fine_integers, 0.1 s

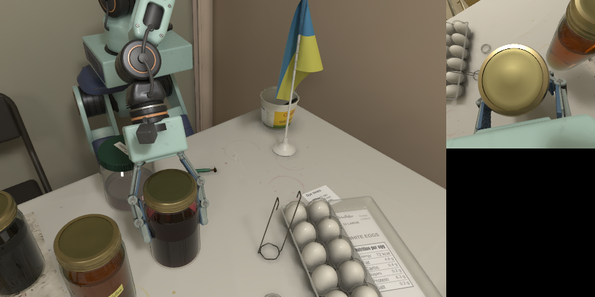R 627 -149 83, 53 -7 -84, -15 -99 -1, 90. Camera 1023 -301 569, -67 42 -61, 52 85 2
62740,-14923,8257,29754,-2234,8714,8976

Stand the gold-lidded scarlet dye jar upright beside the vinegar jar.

62668,-14854,8257,29758,-2229,8690,12295
